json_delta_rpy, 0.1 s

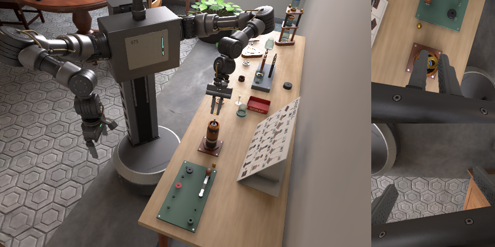R 458 -359 961, 0 0 -100, 83 -56 0, 110. L 516 153 972, 35 -35 -87, -71 -71 0, 16. Base. Camera 1209 -407 1764, -61 36 -70, 48 88 3

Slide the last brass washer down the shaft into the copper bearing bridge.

{"left": {"position": {"x": -0.4, "y": 1.0, "z": -5.5}, "grip": 0.12}}
